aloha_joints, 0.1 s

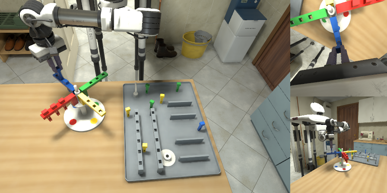R joints -28 111 75 117 65 94 43, 566 -233 230, 1 1 -100, 70 -71 0, 14. Torso joints 658. Base. Camera 1158 36 761, -62 11 -78, 10 99 5
[-0.483, 1.944, 1.302, 2.041, 1.131, 1.641, 0.745, 0.12, 0.658, 0.000, 0.000, 0.000]

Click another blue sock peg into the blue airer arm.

[-0.483, 1.939, 1.311, 2.048, 1.139, 1.633, 0.743, 0.00, 0.658, 0.000, 0.000, 0.000]
